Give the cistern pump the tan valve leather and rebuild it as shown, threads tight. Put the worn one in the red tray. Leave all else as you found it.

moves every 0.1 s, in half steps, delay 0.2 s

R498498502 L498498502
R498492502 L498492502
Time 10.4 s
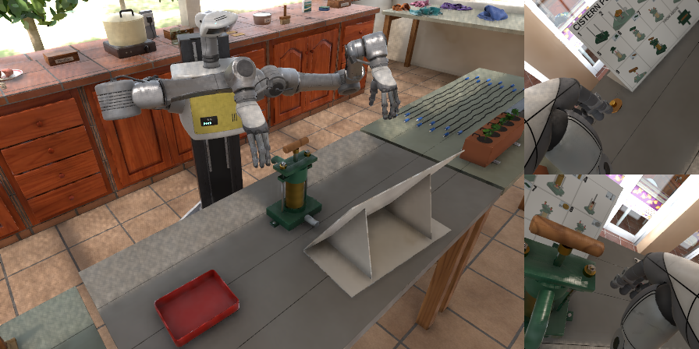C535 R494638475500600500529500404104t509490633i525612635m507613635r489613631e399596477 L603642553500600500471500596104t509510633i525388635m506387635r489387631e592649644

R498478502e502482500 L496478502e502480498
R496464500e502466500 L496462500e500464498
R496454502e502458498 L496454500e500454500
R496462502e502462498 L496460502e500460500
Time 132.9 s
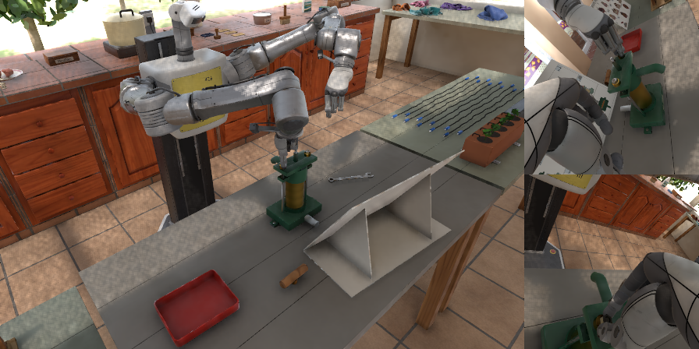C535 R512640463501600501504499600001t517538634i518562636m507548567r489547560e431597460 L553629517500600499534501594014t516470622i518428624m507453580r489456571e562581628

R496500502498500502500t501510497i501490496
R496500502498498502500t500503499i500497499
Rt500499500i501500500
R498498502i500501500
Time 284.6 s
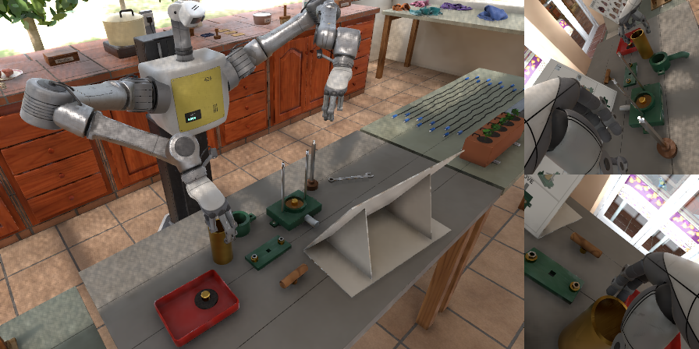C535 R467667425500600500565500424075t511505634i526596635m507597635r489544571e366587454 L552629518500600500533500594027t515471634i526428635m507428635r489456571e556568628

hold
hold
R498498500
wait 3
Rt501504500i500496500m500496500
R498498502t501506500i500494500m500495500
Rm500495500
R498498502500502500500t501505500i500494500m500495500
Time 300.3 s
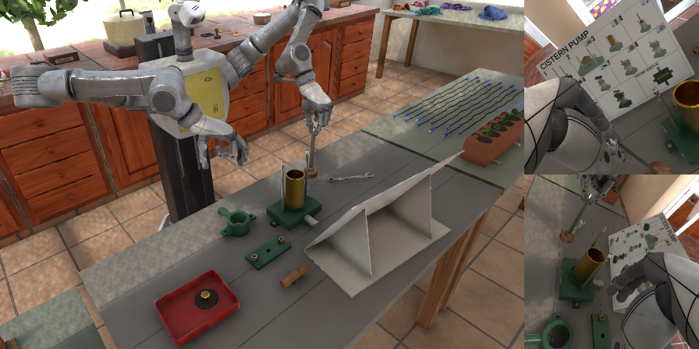C535 R470629448500600500598500518076t511505634i526597636m507597635r489543571e360579459 L538634503499600500435500576000t517460633i518441635m507453572r489456564e544553605

L484390471500498498500t503469485m500499497e459466483
L484388471t503469485r500499499e460470481
L481392467t503469485r500499499e462474475
L475400456500498500500t503469485m500499499e461480459
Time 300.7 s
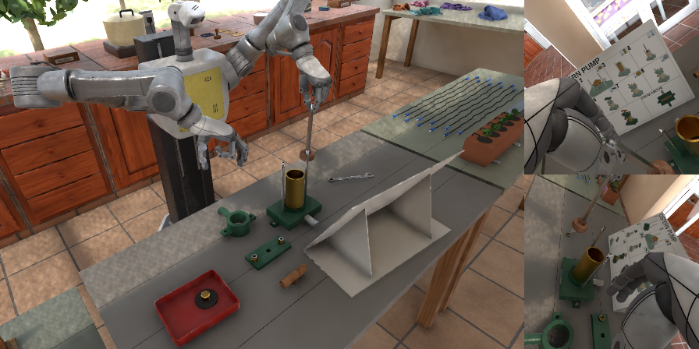C535 R470629448500600500598500518076t511505634i526597636m507597635r489543571e360579459 L534612496500600500434500575000t517460633i518441635m507452569r489455561e535545603

Re506494502 L469416442t503469485e457484439
L460446425500498500500t503469485e454494417
L455480415500496500500t503469485e455504405
L462526429t504469485e470514418
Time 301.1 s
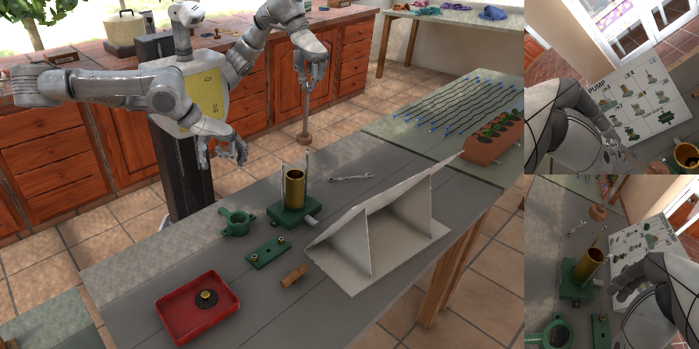C535 R470629448500600500598500518076t511505634i526597636m507597635r489543571e360578459 L529593485499600500433499575000t517460633i518441635m507451568r489454560e526540596

L474556452498498498500t504469485
L488570481t504469485
L498568498t504469485
L502554506t504469485
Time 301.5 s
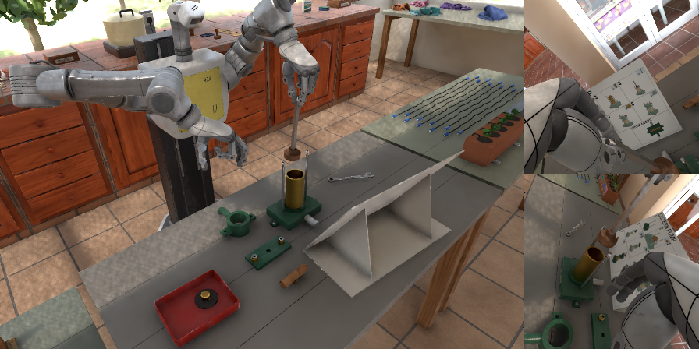C535 R470629448500600500598500518076t511505634i526597636m507597635r489543571e360578459 L521600471500600501432499573000t517460633i518441635m507451568r489454560e519541581

L500536506t504469485
L498516504t504469485e500504494
Lt504469485
Lt504469485
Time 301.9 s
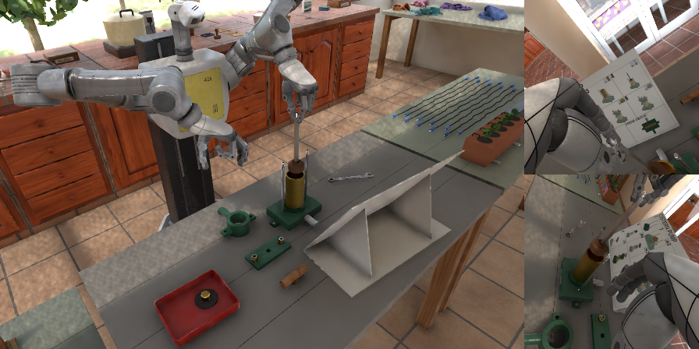C535 R470629448500600500598500518076t511505634i526597636m507597635r489543571e360578459 L521610471500600500432500573000t517460633i518441635m507451568r489454560e522544578

Lt504469485
Lt504469485
Lt504469485
L502498502t504469485
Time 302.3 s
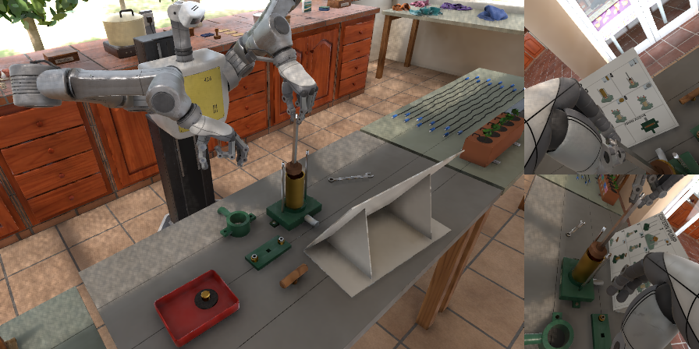C535 R470629448500600500598500518076t511505634i526597636m507597635r489543571e360578459 L521610471500600500432500573000t517460633i518441635m507451568r489454560e521544578

L506504502t504469485
L508510501t504469485
L506514502t504469485
L502516502t504469485
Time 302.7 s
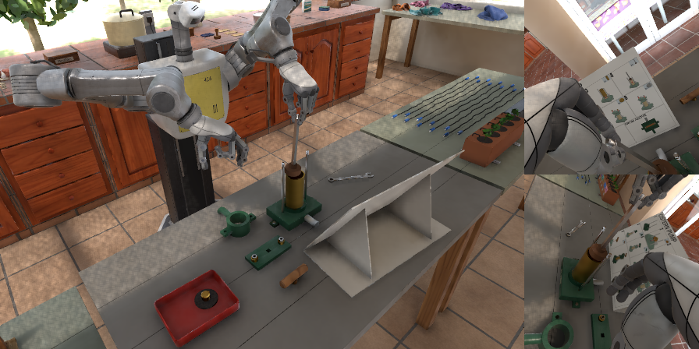C535 R470629448500600500598500518076t511505634i526597636m507597635r489543571e360578459 L522611471500600500432500573000t517460633i518441635m507451568r489454560e521544578

L500518504t504469485
L500514504t504469485
L500506504t504469485
Lt504469485
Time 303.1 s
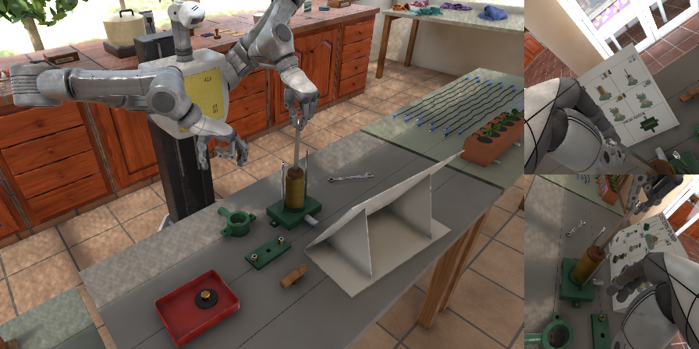C535 R470629448500600500598500518076t511505634i526597636m507597635r489543571e360578459 L522615471500600500432500573000t517460633i518441635m507451568r489454560e522545577

Lt504469485
Lt504469485
Lt504469485
L500500504t504469485
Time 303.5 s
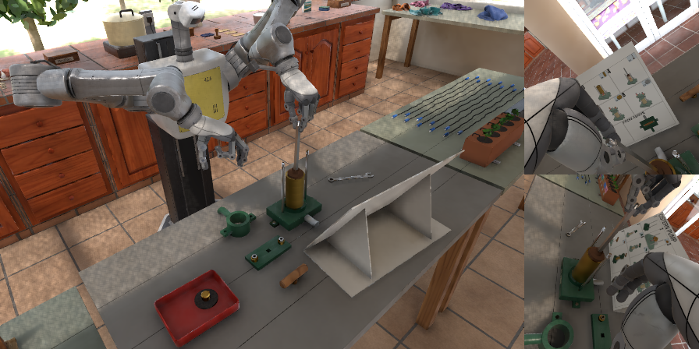C535 R470629448500600500598500518076t511505634i526597636m507597635r489543571e360578459 L522616471500600500432500573000t517460633i518441635m507451568r489454560e523546577

L496518506498500498500t504469485
L495540508498500496500t504469485
L494560506498500496500t504469485e503512482
L494568506498500498500t504469485e504516478
L496568506t504469485e508522477
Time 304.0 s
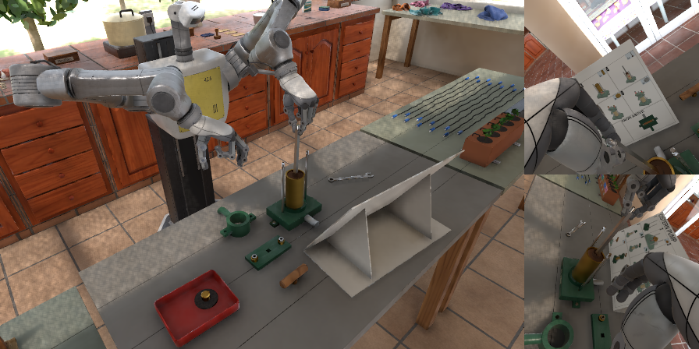C535 R470629448500600500598500518076t511505634i526597636m507597635r489543571e360578459 L522620471501600499432501573000t517460633i518441635m507451568r489454560e523546577

L498560506t504469485e512524477
L500542504t504469485e511520481
L500526504t504469485
L498512504t504469485
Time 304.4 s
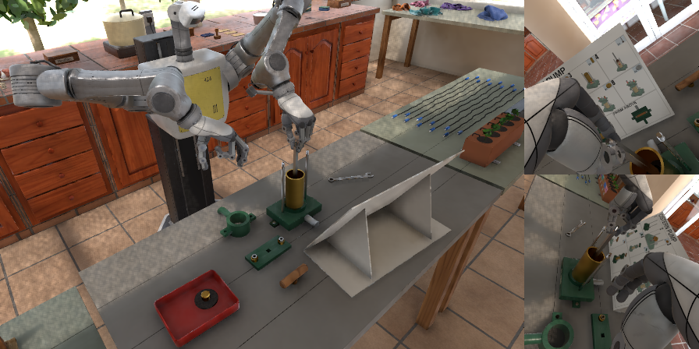C535 R470629448500600500598500518076t511505634i526597636m507597635r489543571e360578459 L521634472502600499432503573000t517460633i518441635m507451568r489454560e524549573

Lt504469485
Lt504469485
L500498502t504469485
R500504504t500497500i500502500m500502500 Lt503476490i504524488
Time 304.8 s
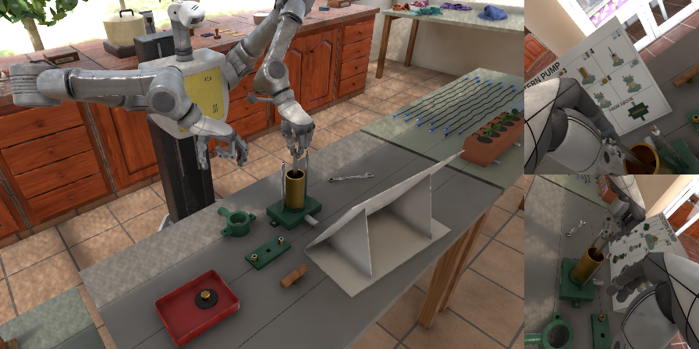C535 R470629448500600500598500518076t511505634i526597636m507597635r489543571e360578459 L521638472502600498432503573000t517460633i518441635m507451568r489454560e525551572

R505530508500508500500t499494500i500506500m500506500 Lt501492497i501509497
R511562509500516500500 L500498504500498498500t500501500i500499500
R515590513500522500500
R515604515500526500500 L500494502500502500500i500499500
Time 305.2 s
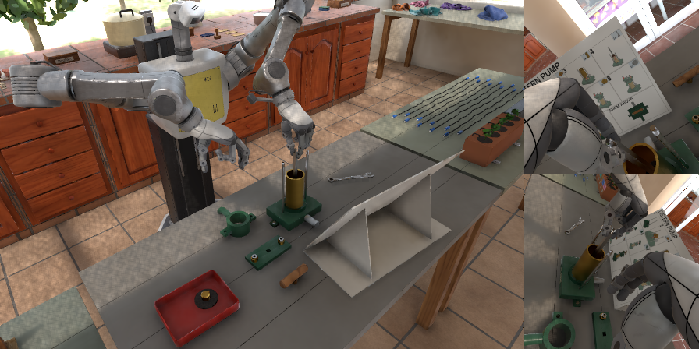C535 R471634449500600500599500514084t510501634i526601636m507601635r489543571e360578459 L521638472502600498432503573000t517461633i518440635m507451568r489454560e525551571

R515610517500528500500e523524484 L500472502t500500499
R515612519500526500500 L502446506t500502500i500498500
R515610519498526498500 L510438519498508500500t499507500i499493500m500501503r500501503
R515608519500526498500 L519448533500520500500t498510501i498489500m500501504r500501506
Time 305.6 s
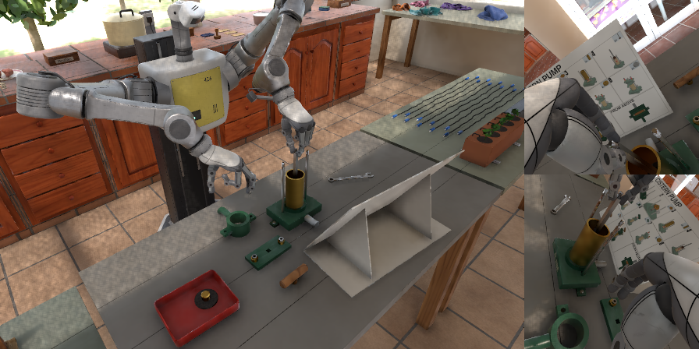C535 R474655450499600501600501496088t510499634i526603636m507603635r489543571e363583456 L521635472502600498432503574002t516463633i518438635m507451568r489454560e525550572

R513590517500520498500 L530470546500530500500t499508501m500502508r500501507e541498563
R509568511500512498500 L538490557500536502500i499494500m500501504r500501506e552508572
R504534506 L541500563500540502500r500501505e558518578
R500510504 L539502565502540502500m500500502r500501504e556524576
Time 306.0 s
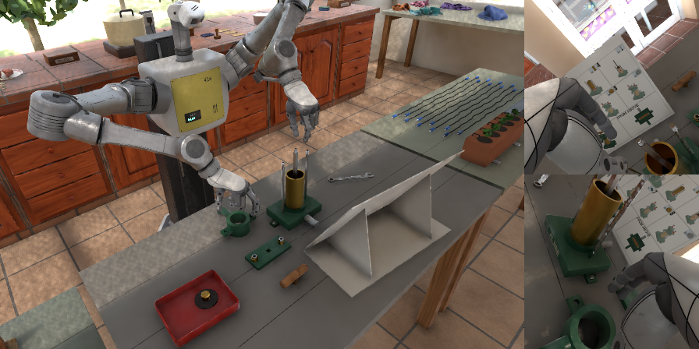C535 R477675453499600501598501480088t510499634i526603636m507603635r489543571e368594451 L526626478502600498444503583015t515472634i516428635m507453574r489455566e529547583

L539502563502540502500e552526572
L539504563502540502500e546528571
L541504561502540500500m500500502e541530567
L541504561502540500500m500500502e539534565
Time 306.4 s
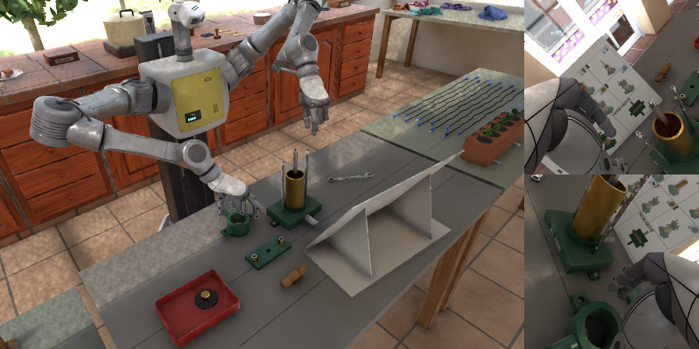C535 R477678454500600501598500479088t510499634i526603636m507603635r489543571e369597450 L534627491501600498471502596017t515473634i516426635m507453576r489456571e541551599

R500498502 L539504561502540502500m500500502e537538561
L539502561502540502500m500500502e535544558
L539502561502540502500m499500502e534548552
L539502561502540502500e532548546
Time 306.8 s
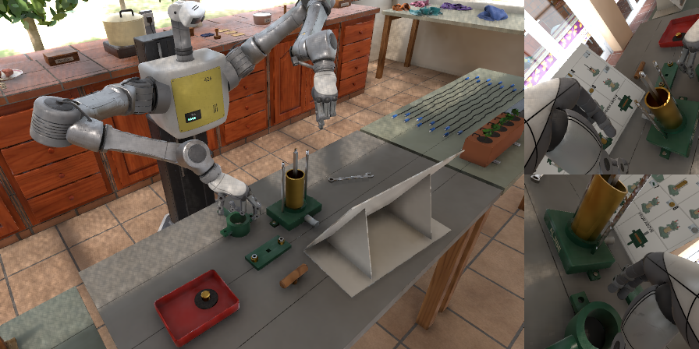C535 R477678454500600501598500479088t510499634i526603636m507603635r489543571e369597450 L543628503500600499499501600017t515473634i516426635m507453578r489456571e549558614

L537504559502540502500e527546538
L532504554502536500500m500499501
L519502535502522500500
hold
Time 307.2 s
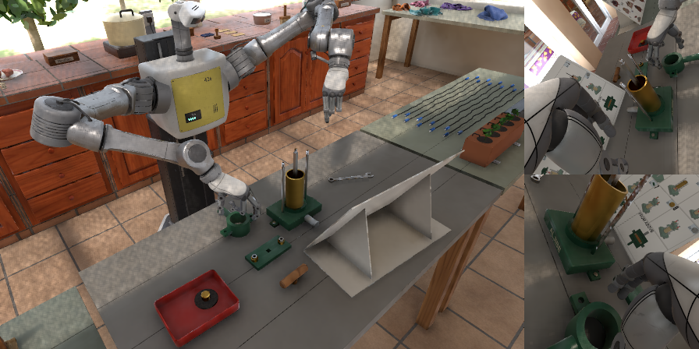C535 R477678454500600501598500479088t510499634i526603636m507603635r489543571e369598450 L551629515500600499527501596017t515473634i516426635m506454579r489456571e555567626

L498498502
hold
hold
hold
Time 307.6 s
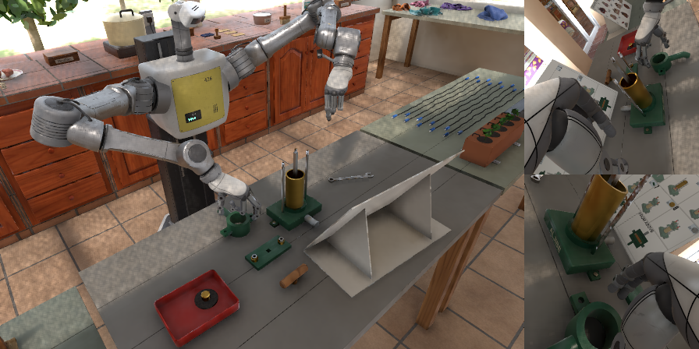C535 R477678454500600501598500479088t510499634i526603636m507603635r489543571e369598450 L553629518500600499533501594017t515473634i516426635m507453580r489456571e556570628

R498516500498502500500 L498498502500502500500
R496532500
R496538500498502500500
R498530500
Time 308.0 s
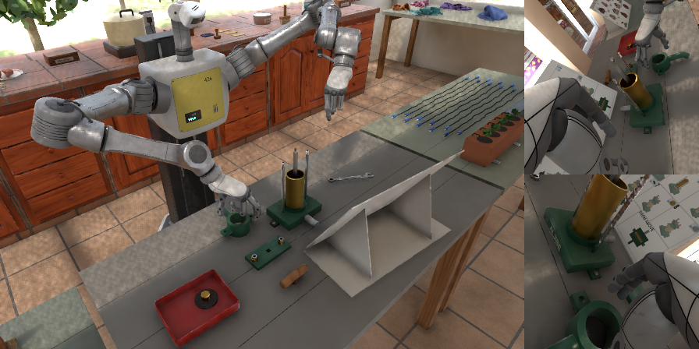C535 R477681454500600500598500478088t510499634i526603636m507603635r489543571e369598450 L553629518500600499534501594017t515473634i516426635m507453580r489456571e556570628

R498518500
R498506502
hold
hold
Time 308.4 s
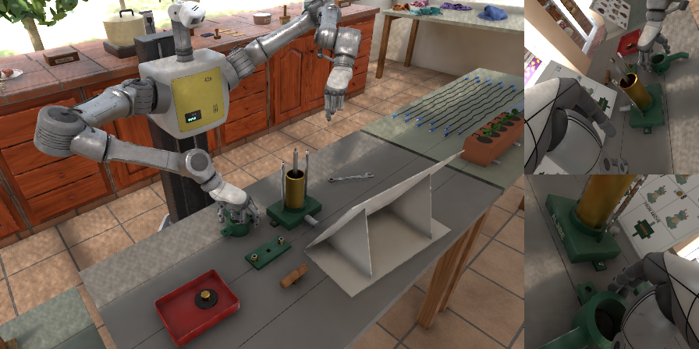C535 R477686453500600499597500478088t510499634i526603636m507603635r489543571e370603449 L553629518500600500534500594017t515473634i516426635m507453580r489456571e557570628

Ri500499500m500498500
R498498502500498498500t501504500i500496500m500495500
R498498502500500498500
R498498500500502500500i500496500m500495500
Rt501503500i500496500m500495500
R500498502500498500500t501504500i500496500m500495500
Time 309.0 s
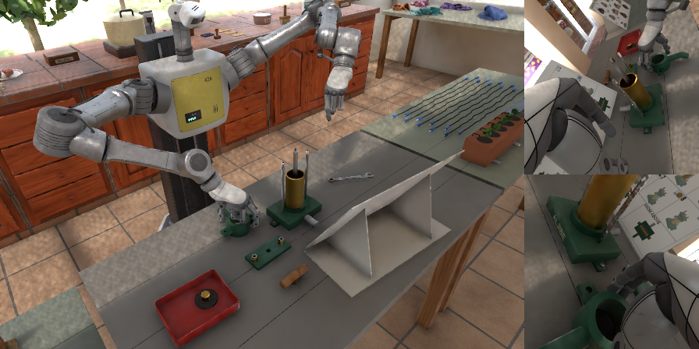C535 R477686453500600499598499478081t511502634i526600636m507599635r489543571e369604449 L553629518500600500534501594017t515473634i516426635m507453580r489456571e557570628

R500498502500500500500i500496500m500495500
Rt501504500i500496500m500495500
Rt501504500i500496500m500495500
R498498502500498500500t501504500i500496500m499500500
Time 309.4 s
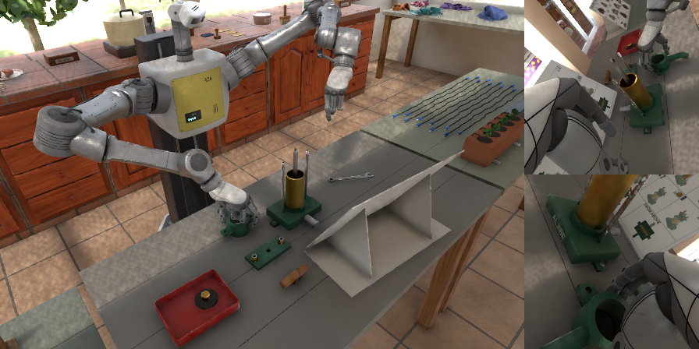C535 R477686453500600500598500478072t511506634i526595636m507593635r489543571e369604449 L553629518500600500534501594017t515473634i516426635m507453580r489456571e557570628

Rt500499500i500496500
R498498502500502500500i499500500
R498498502500502500500t501513500i499495500m500492499r500500499
R498500502500498500500t502528497i499487499m500486497r500500497
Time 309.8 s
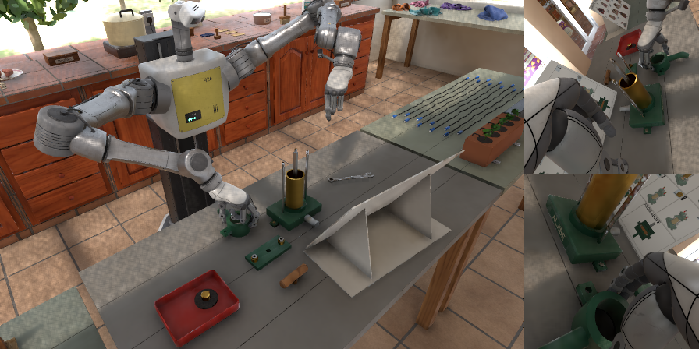C535 R477686453500600500598500478069t511507634i526591636m506593636r489543571e369604449 L553629518500600500534500594017t515473634i516426635m507453580r489456571e557570628

Rt503538493i499481498m500481496
R498498500500502500500t502537493r500500497
R500498500500502500500t503537493i498481498m500480496r500500497
R500498502500498500500t503537493r500500497
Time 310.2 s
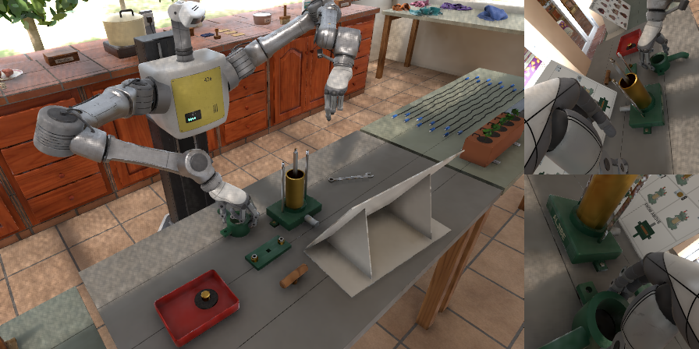C535 R477686453500600500598500478064t512510634i526590636m506591635r489543568e369604449 L552629518500600500534501594017t515473634i516426635m507453580r489456571e557570628

Rt503537493r500500497
R498498502498500500500t503537493r500501497
R498496500t503537492r500501497
R498490500t503537492r500501497
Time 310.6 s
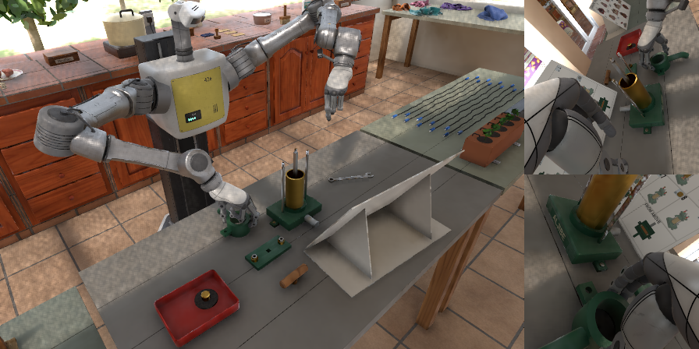C535 R477686453500600500598500478064t512510634i526590636m507591635r489544565e369603449 L553629518500600500534501594017t515473634i516426635m507453580r489456571e557570628

R500470502t503537492r500501498e502476504
R504446504500500498500t503537493r500501498e505460508
R515416509t503537493r500501499
R525390514502500500500t503537492i498481497r500501499
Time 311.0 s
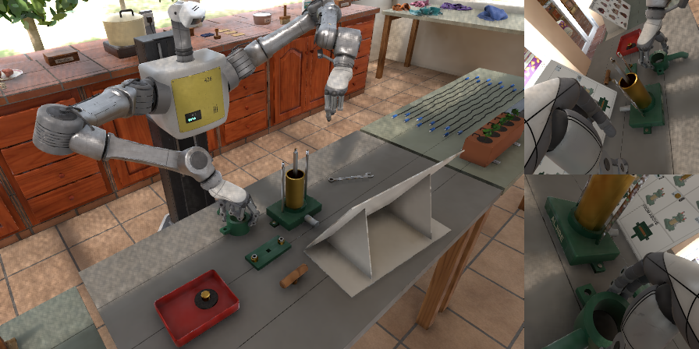C535 R477683453500600499598500478064t512510634i526590636m507591635r489545561e369602449 L553629518500600500534500594017t515473634i516426635m507453580r489456571e557570628

R533378517t503537492
R536380519502500502500t503537492
R536384519502500502500t503538493e532434520
R535382517502502500500t503538493e532436522
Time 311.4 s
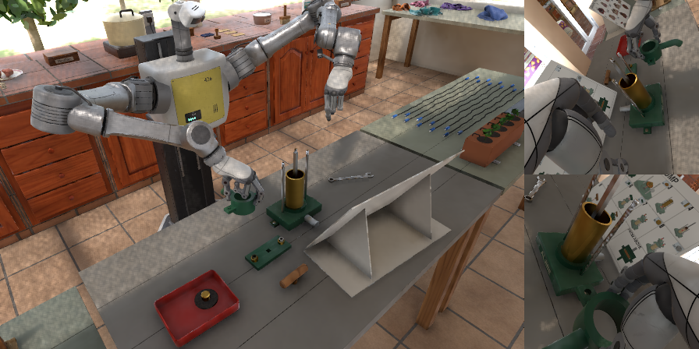C535 R482663455501600500598499478064t512510634i526589636m507590635r489546560e371590452 L553629518500600500534500594017t515473634i516426635m507453580r489456571e557570628

R535382517502502500500t503538493e532440522
R536382519502500500500t503538492e536446521
R546392523504500502500t503538492e548454520
R558402528t503538492e564460519
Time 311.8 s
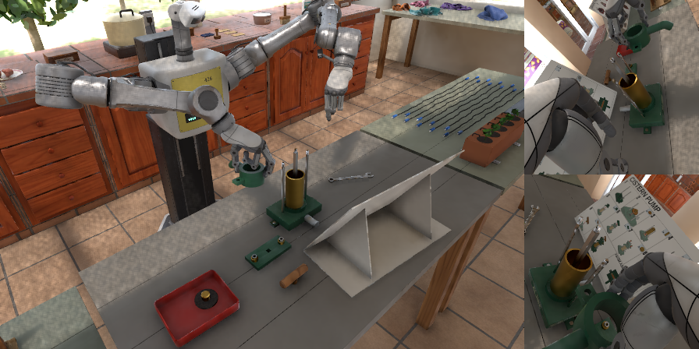C535 R490640459501600502597500477064t512510634i526589636m507590635r489546560e376577456 L553629518500600500534500594017t515473634i516426635m507453580r489456571e557570628

R577422534504500500500t503538493e582466518
R589440539504500500500t503538493e594474519
R598468545506502500500t503538492e606486518
R596492543506502500500t503538492e604500518
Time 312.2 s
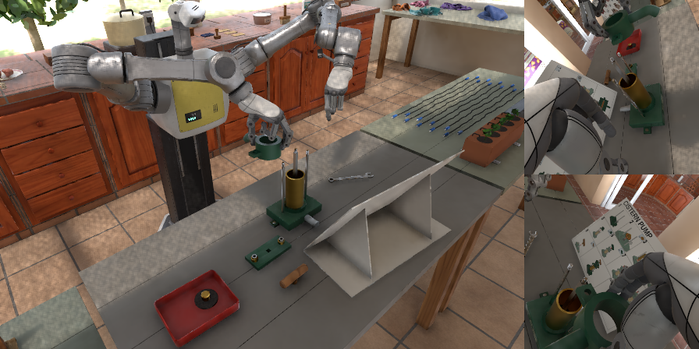C535 R504622464500600505597501477064t512510634i526589636m507590635r489546560e387568460 L553629518500600500534500594017t515473634i516426635m507453580r489456571e557570628

R564526529t503538492e573512506
R527552514t503538492e538524495
R500556502t503538493e515526489
R494540500t503538492e507522489
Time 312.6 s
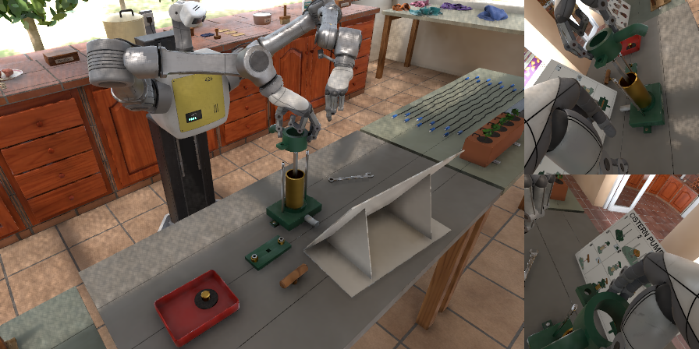C535 R521624472500600508597502476064t512510634i526589636m507590635r489546560e406567463 L553629518500600499534501594017t515473634i516426635m507453580r489456571e557570628

R494518500t503538492e506512494
Rt503538492e506506498
R496496500502500500500t502538492
Rt502538492
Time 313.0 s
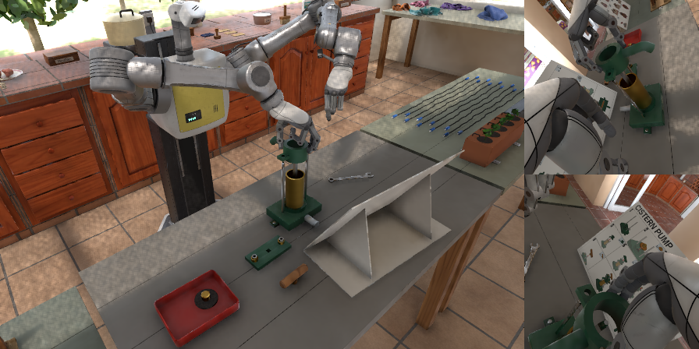C535 R521632472500600508597501476064t512510634i526589636m507590635r489546560e407571461 L553629518500600500534500594017t515473634i516426635m507453580r489456571e557570628

Rt502538492
Rt502538492
Rt502538492
Rt502538492
R494492500t502538492
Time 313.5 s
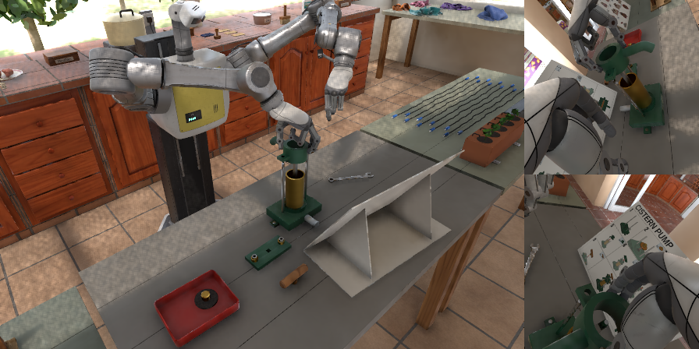C535 R521632472501600508597501477064t512510634i526589636m507590635r489546560e407571461 L553629518500600500534501594017t515473634i516426635m507453580r489456571e557570628

Rt502538492
Rt502538492
Rt502538492
Rt502538492
R498498502t502538492
R500502504502502500500t502538492
R502508504504502498500t502538492
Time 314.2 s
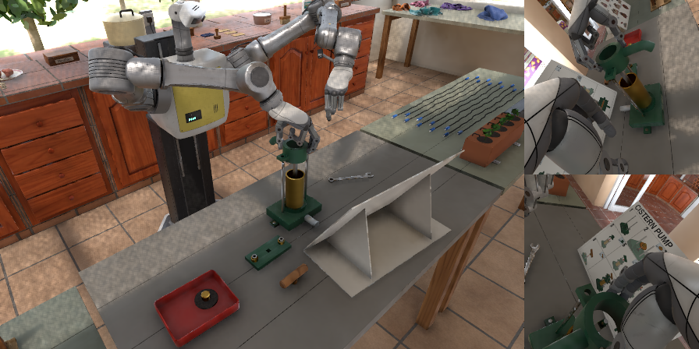C535 R520632471501600508597501477064t512510634i526589636m507590635r489546560e407571461 L553629518500600500534501594017t515473634i516426635m507453580r489456571e557570628

R500508502t502538492
R498510500t502538492
R496510500t502538492
R496506502t502538492
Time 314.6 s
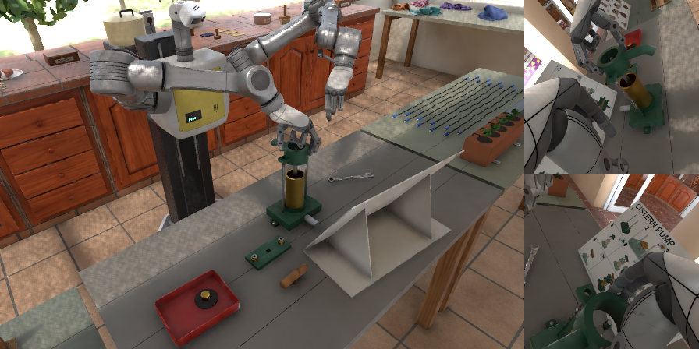C535 R521634472502599510597501476064t512510634i526589636m507590635r489546560e407572460 L553629518500600500534501594017t515473634i516426635m507453580r489456571e557570628

Rt502538492
Rt502538492
Rt502538492
Rt502538492
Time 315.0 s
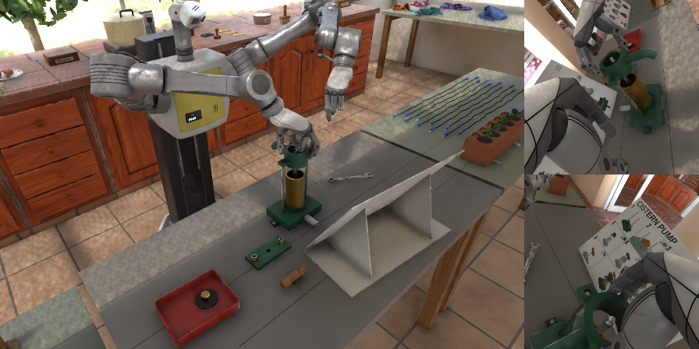C535 R521636472502599510597501476064t512510634i526589636m507590635r489546560e408573460 L553629518500600500534501594017t515473634i516426635m507453580r489456571e557570628

R496504500t502538492
R496522500t502538492e510510497
R496536502t502538492e512516495
R498538502t502538492e512520493
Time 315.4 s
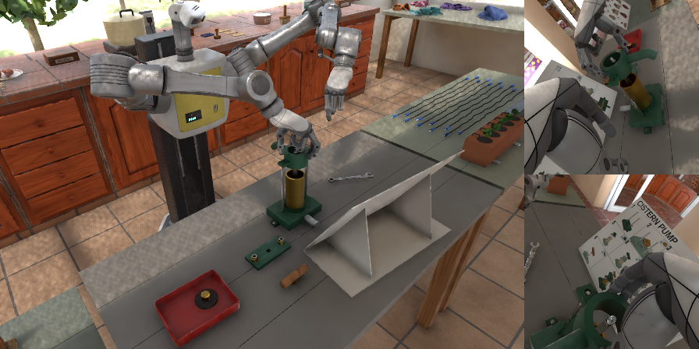C535 R521638472502599510597501476064t512510634i526589636m507590635r489546560e408574460 L553629518500600499534501594017t515473634i516426635m507453580r489456571e557570628

R498532500t502538492e512520493
R496524502t502538492e510518493
R496518502t502538492e508514495
R496516502t502538492e508514495
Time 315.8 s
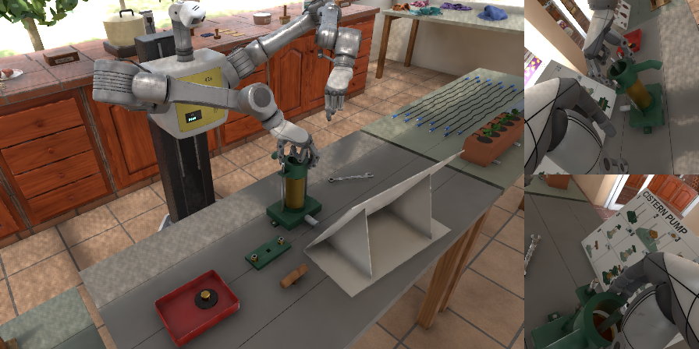C535 R522646472502599510597501476064t512510634i526589636m507590635r489546560e409577458 L553629518500600500534501594017t515473634i516426635m507453580r489456571e557570628

R498508500t502538492e508510497
Rt502538492e506506500
R496496502t502538492
Rt502538492m500481496
